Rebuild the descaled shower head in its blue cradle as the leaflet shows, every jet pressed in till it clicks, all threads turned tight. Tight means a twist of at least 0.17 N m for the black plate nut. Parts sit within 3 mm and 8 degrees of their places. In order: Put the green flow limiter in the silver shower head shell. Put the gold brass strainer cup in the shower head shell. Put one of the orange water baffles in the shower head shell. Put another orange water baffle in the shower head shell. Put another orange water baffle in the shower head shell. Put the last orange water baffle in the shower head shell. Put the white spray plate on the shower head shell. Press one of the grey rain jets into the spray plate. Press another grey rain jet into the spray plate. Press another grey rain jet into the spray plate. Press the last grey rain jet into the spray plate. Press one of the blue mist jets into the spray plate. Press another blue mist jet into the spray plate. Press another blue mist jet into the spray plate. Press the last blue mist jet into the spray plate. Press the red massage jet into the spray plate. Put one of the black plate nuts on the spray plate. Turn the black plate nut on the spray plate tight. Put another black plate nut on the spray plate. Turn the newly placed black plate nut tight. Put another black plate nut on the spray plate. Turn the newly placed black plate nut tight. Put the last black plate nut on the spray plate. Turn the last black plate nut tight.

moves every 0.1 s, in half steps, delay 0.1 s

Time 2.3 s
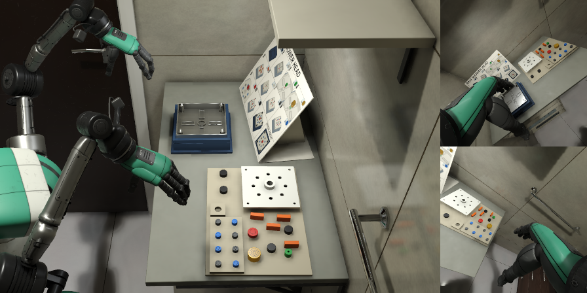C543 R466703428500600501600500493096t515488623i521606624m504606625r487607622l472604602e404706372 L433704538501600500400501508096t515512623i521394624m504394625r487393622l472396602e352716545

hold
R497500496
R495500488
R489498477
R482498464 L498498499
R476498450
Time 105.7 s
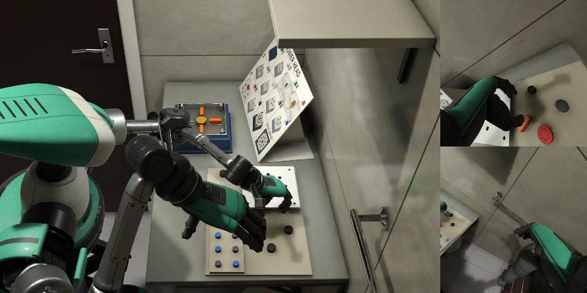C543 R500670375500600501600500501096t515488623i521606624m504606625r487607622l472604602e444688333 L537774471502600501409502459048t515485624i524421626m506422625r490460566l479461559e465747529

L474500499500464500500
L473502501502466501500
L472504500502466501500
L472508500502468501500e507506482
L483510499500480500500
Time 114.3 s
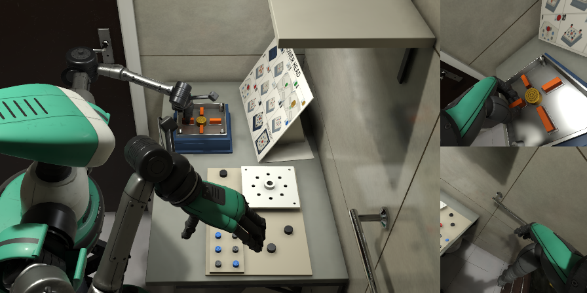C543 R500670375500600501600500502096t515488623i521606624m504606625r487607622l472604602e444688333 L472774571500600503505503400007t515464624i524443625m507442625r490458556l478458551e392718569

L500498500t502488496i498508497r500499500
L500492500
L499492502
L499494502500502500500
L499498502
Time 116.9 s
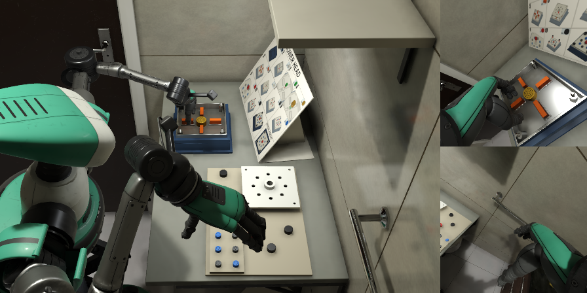C543 R500670375500600501600500501096t515488623i521606624m504606625r487607622l472604602e444688333 L476765563501600503484503401041t515481624i523425626m507425625r490460563l478460556e392718569

L528492445499536502500r500500502
L531494445499536502500r500500502l500500502
L534496445498536499500
L537498444498536499500
L541498446500538500500l501501501
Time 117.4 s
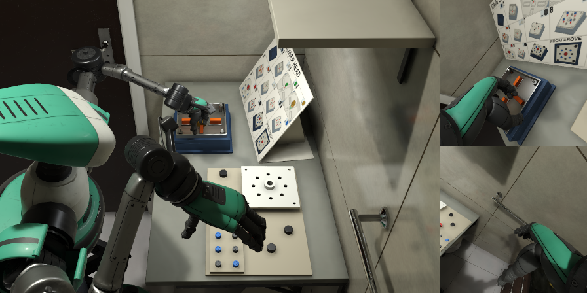C543 R500670375500600501600500502096t515488623i521606624m504606625r487607622l472604602e444688333 L484764548501600503453503412042t515482624i523425626m507425625r490460566l478460559e399719570

L544498445500538500500
L547498445498536499500
L551500446498536499500
L555502447500536500500
L558502447500536500500
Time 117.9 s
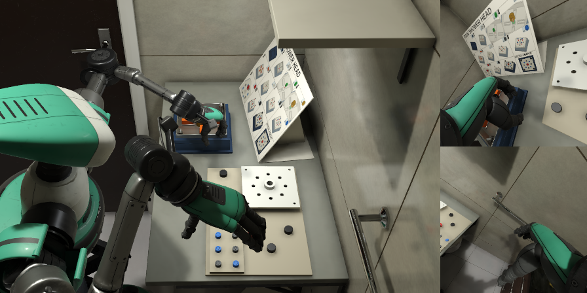C543 R500670375500600501600500501096t515488623i521606624m504606625r487607622l472604602e444688333 L498764534502600502426503433042t515482624i523425626m507425625r490460566l479461560e411721570

L559502445498536499500
L565502445498536499500
L568504445500536500500e561504486
L571506444500536500500
L574506447498538499500
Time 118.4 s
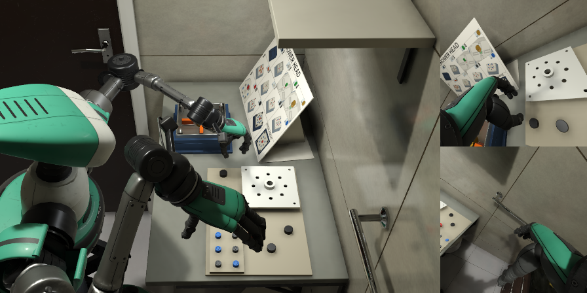C543 R500670375500600501600500501096t515488623i521606624m504606625r487607622l472604602e444689333 L515765519502600502408502462042t515482624i523425626m507425625r490460566l479461560e428723566

L576508447498538499500
L575510448498536499500
L570512452498532499500
L562516458498528499500
L547522469500520497500
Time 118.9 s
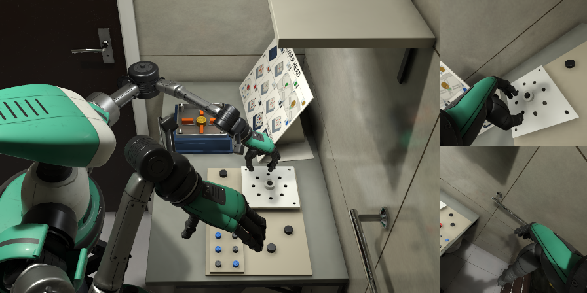C543 R500670375500600501600500501096t515488623i521606624m504606625r487607622l472604602e444689334 L534768506502600500400502492042t515482624i523425626m507425625r490460566l479461560e443726559

L534526479500514497500
L516522490
L504516498500502500500
L499510502
hold
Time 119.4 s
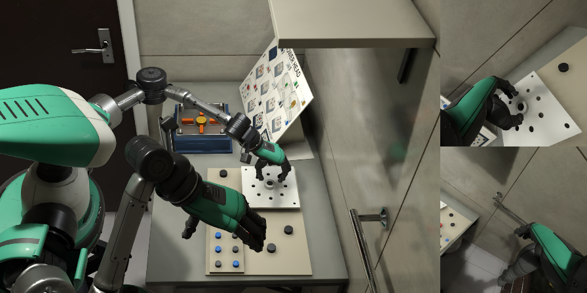C543 R500670375500600501600500502096t515488623i521606624m504606625r487607622l472604602e444689333 L539773503502600501400502499042t515482624i523425626m507425625r490460566l479461560e447728556

hold
L500500500
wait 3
L497502497
L495508496498502499500
L496516499
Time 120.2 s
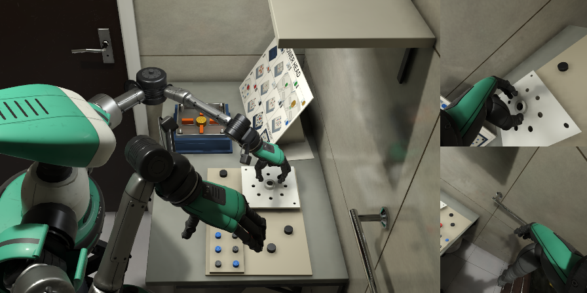C543 R500670375500600501600500501096t515488623i521606624m504606625r487607622l472604602e444689333 L539774502502600500400502499042t515482624i523425626m507425625r490460566l479461560e446728556

L497520500
L500520500
L500516500
L500508500
L500504500
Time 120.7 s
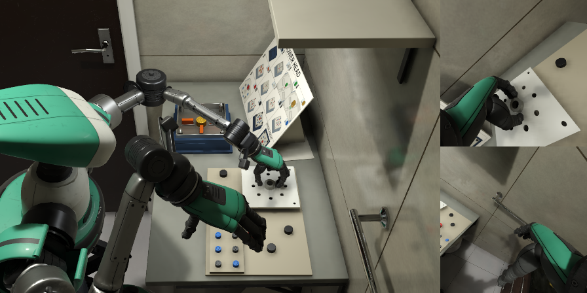C543 R500670375500600501600500501096t515488623i521606624m504606625r487607622l472604602e444689333 L538779502503600500400503500042t515482624i523425626m507425625r490460566l479461560e446730556

hold
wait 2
Lt500495500i500506500m500505500
hold
Lt500495500i500506500m500505500
L500500500500498500500t500496500i500506500m500505500
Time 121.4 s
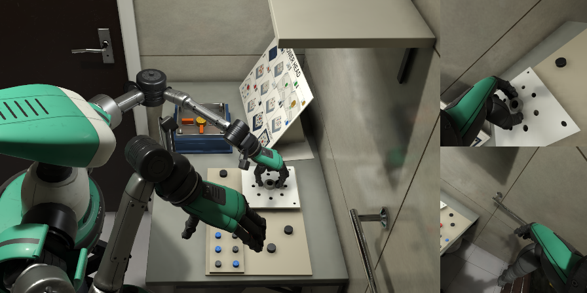C543 R500670375500600501600500502096t515488623i521606624m504606625r487607622l472604602e444689333 L539779502503600500400503500033t515478624i523430626m507429625r490460566l479461560e446730556

L500500500500500500500t500496500i500506500m500505500
Lt500499500i500502499m500505500
Lt500495499i500503499m500502499l500500499
L497500500500498500500t501486497i499507498m499504498r500500498l500500498
L497500500500500500500t502477493i499511497m499508496r500500497l501500497
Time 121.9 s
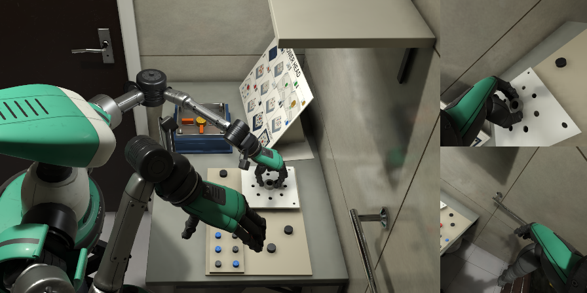C543 R500670375500600501600500502096t515488623i521606624m504606625r487607622l472604602e444689333 L539779502503600500400503500028t515476625i524434625m507433625r490460566l479461560e446730556

L500500500500502500500t502477493i499512496m499510496r500500497
Lt502477493i498513496m500511496r500500497l501499497
L500498500r500500497
L500496500r500500497l500500498
L500492500r500500497l500500498
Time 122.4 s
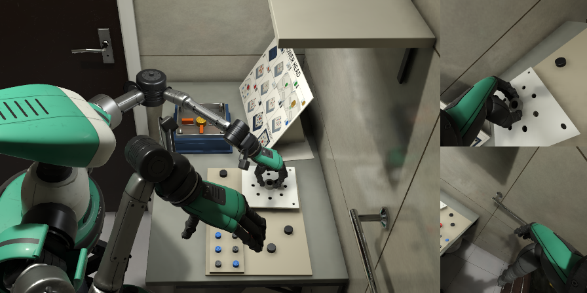C543 R500670375500600501600500501096t515488623i521606624m504606625r487607622l472604602e444689333 L538779502503600500400503500025t515474624i523435625m506433625r490460561l479460555e446730556

L500484500
L498474499r500499497l500499498e499488502
L500458500e502480501
L500442500
L499426502r499499499l500499499
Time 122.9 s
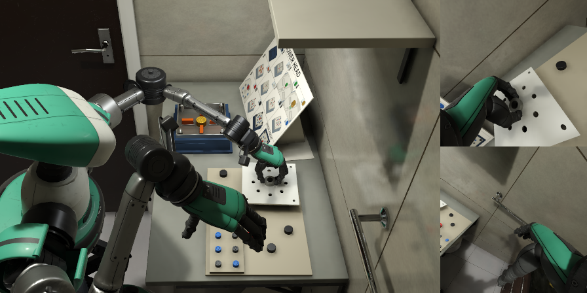C543 R500670375500600501600500501096t515488623i521606624m504606625r487607622l472604602e444689333 L538772503503600500400503500025t515474624i523435625m506433625r490459557l479460552e446727557

L496412502
L485404511500498500500
L472404521r500498499l500499499
L453416537
L436434551
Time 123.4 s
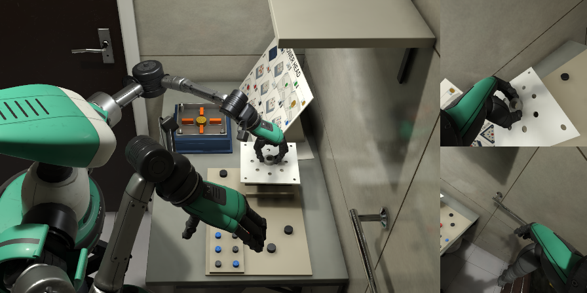C543 R500670375500600501600500502096t515488623i521606624m504606625r487607622l472604602e444689334 L534749506503600500400503499025t515474624i523435625m506433625r490458556l478458551e442721559

L424456562
L419474565
L418488569
L420498573
L423506576
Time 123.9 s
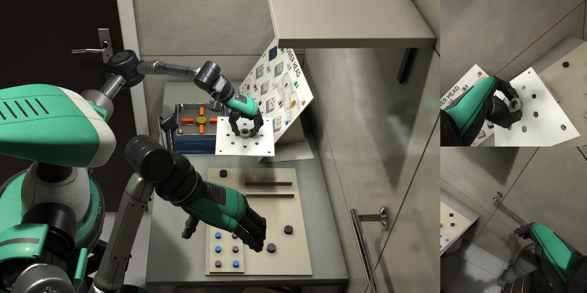C543 R500670375500600501600500502096t515488623i521606624m504606625r487607622l472604602e444689334 L514741522503600500400503499025t515474624i523435625m506433625r490457556l478458551e418719569

L424514577
L430520580500498503500
L436524582e400504494
L443528586e408506488
L449532588e419506484
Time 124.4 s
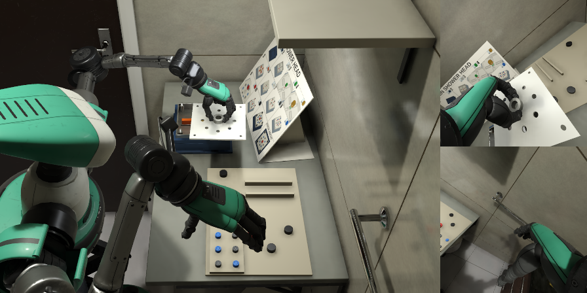C543 R500670375500600501600500502096t515488623i521606624m504606625r487607622l472604602e444689333 L495746544503600500400503498025t515474624i523435625m506433625r490457556l478458551e389719569

L458536587e433502483
L466538584e448504484
L474540575
L481536563
L485534545
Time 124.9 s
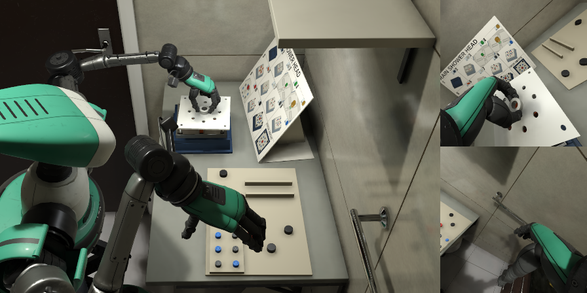C543 R500670375500600501600500501096t515488623i521606624m504606625r487607622l472604602e444689333 L486756565502600500400502498025t515474624i523435625m506433625r490457556l478458551e377720565

L490530531
L494524516
L498516506
L500508500
L500502500
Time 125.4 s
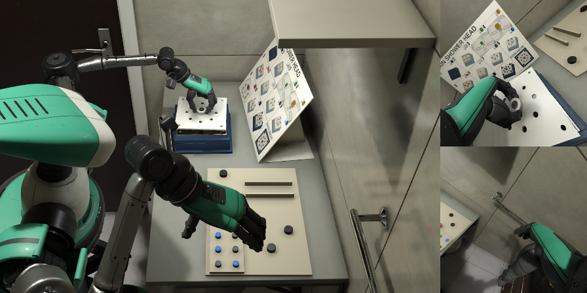C543 R500670375500600501600500502096t515488623i521606624m504606625r487607622l472604602e444689333 L484763571502600500400502498025t515474624i523435625m506433625r490457556l478458551e375720564

hold
hold
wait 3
L498498499500492500500
L500498497502488501500
L500498497502490501500
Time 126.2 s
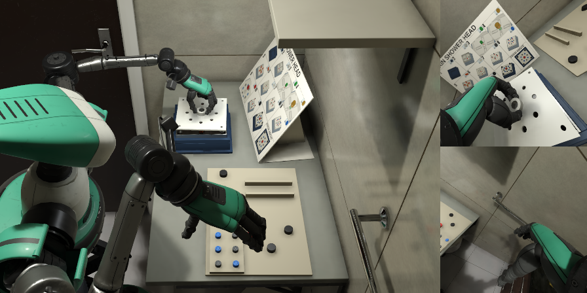C543 R500670375500600501600500501096t515488623i521606624m504606625r487607622l472604602e444689333 L484763571502600500400502495025t515474624i523435625m506433625r490457556l478458551e375720564

hold
L500500500
L499502502
L499504502
L500504500
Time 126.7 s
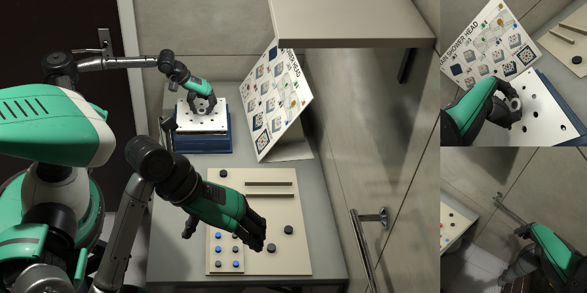C543 R500670375500600501600500502096t515488623i521606624m504606625r487607622l472604602e444689333 L484764571502600501400502492025t515474624i523435625m506433625r490457556l478458551e375719564

L500506500
L500506500
hold
hold
hold
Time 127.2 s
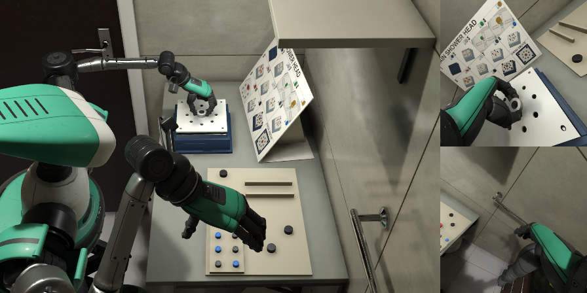C543 R500670375500600501600500501096t515488623i521606624m504606625r487607622l472604602e444689333 L484765571502600501400502492025t515474624i523435625m506433625r490457556l478458551e375719564

L498504499
L498508499
L500508500
L500506500
L500504500
L498502499
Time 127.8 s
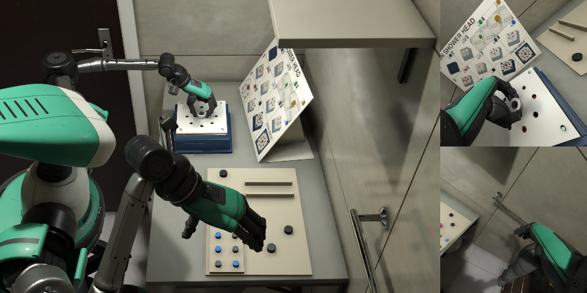C543 R500670375500600501600500501096t515488623i521606624m504606625r487607622l472604602e444689333 L484767571502600501400502492025t515474624i523435625m506433625r490457556l478458551e375719564

hold
hold
hold
L500500500499502502500t502488497i499506498m500505498
Lt500499500i500501500m500501500
Lt500501500i500499500m500499500
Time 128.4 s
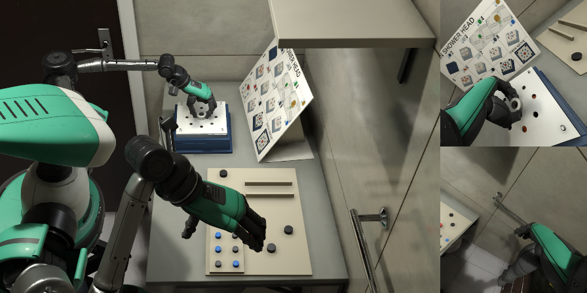C543 R500670375500600501600500501096t515488623i521606624m504606625r487607622l472604602e444689333 L484768571501600500400501493026t515475624i523435625m507433625r490457556l478458551e375719564

Lt500501500i500498500m500498500
Lt500501500i500498500m500498500
L500496500t500502500i500497500m500497500
L500486500t500507500i500492500m500493500r500502503l501502502
L501476496501502498500t500505500m500495500r500503504l500501503e500508500
L504470483501504498500r500502506l501502506
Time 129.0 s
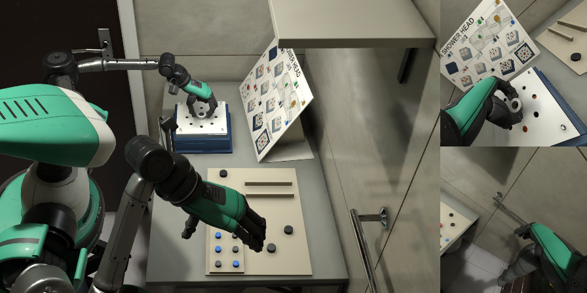C543 R500670375500600501600500501096t515488623i521606624m504606625r487607622l472604602e444689333 L484766571501600500400501493038t515481624i524428625m507427625r490458557l478459552e375720564

L508468465500506500500m500499500l500501504
L514476441499508502500
L519486419500512500500r500500502l500500502
L523494404500514500500r500500502
L525498396498514499500r500500502
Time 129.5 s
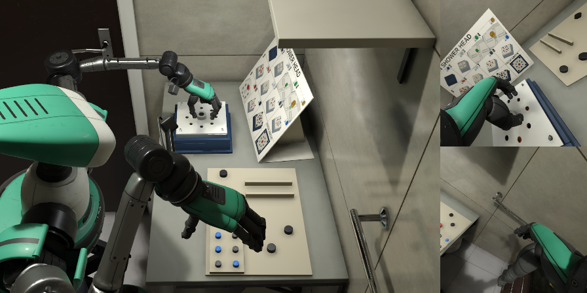C543 R500670375500600501600500501096t515488623i521606624m504606625r487607622l472604602e444689333 L487760557502600501400502501042t515482624i524425625m507425625r490460563l478460557e380719566

L525502393498516499500r500500502l501500501e547502513
L524504394500516500500r500500502e556506514
L524504394500516500500l500500501e561508515
L524506394498516499500
L524508392498516499500
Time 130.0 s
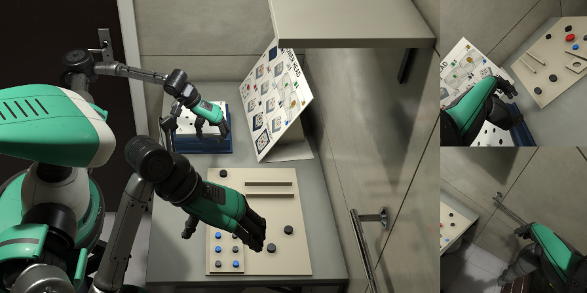C543 R500670375500600501600500502096t515488623i521606624m504606625r487607622l472604602e444688333 L494761528502600500401502515043t515482624i524425625m507425625r490460566l479460559e395720570

L524510392498514499500
L524510394500514500500
L525510396500516500500
L524510394498516499500
L524512394498516499500
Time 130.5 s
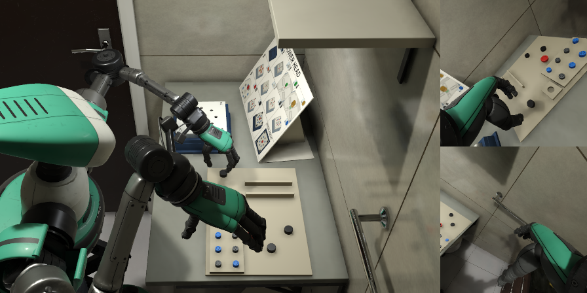C543 R500670375500600501600500501096t515488623i521606624m504606625r487607622l472604602e444689333 L501764500502600500404502529043t515482624i524425625m507425625r490460566l478460559e420722568

L524514394498516499500
L523516396500516500500e597506459
L523516399500514500500
L522516403498514499500
L517520415498512499500
